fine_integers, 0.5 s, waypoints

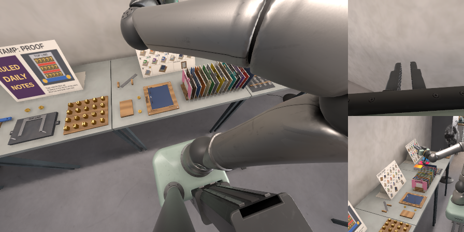R 482 13 550, 84 -51 17, 50 86 11, 16. Base. Head -16 62. Camera -6 132 653, 45 -13 -89, -27 -96 0
48208,1297,54985,4543,13331,-3637,1623,0,0,0,-2781,10874

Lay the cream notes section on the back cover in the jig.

45592,-4577,50752,6104,14858,-6184,1623,0,-2,0,-2782,10874
